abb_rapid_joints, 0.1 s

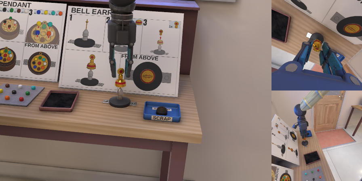R joints 136 9 36 105 -42 -49 -26, 699 0 116, 0 0 -100, 98 -20 1, 30. Torso joints 523. Camera 454 -835 425, 31 86 -40, 95 -32 5
MoveAbsJ [136.3,9.2,35.5,104.8,-41.9,-48.7,-25.5], vmax, fine, tool0;
g_MoveTo 30.0;
Set_torso [523.3];

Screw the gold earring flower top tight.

MoveAbsJ [133.0,13.5,40.7,104.9,-49.2,-52.7,-49.9], vmax, fine, tool0;
